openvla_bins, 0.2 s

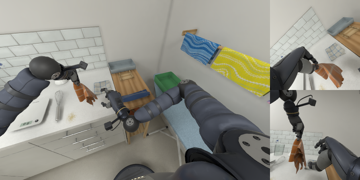R -179 39 523, -78 -3 63, -2 -100 -7, 37, tips 15 11 124, 15 82 125, 7 43 74, -10 40 66, -21 39 59. L -312 -42 516, -6 57 82, 33 78 -53, 0, tips 13 -37 125, 16 -52 126, 6 -45 63, -10 -43 56, -22 -42 51. Base. Head -20 46. Camera 1493, 0 -70 -72

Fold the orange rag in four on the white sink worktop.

122 131 124 145 141 130 98 128 128 128 128 128 128 128 128 128 128 128 128 128 128 128 128 128 128 128 128 128 0 128 128 128 128 128 128 128 128 128 128 128 128 128 128 128 128 128 128 128 128
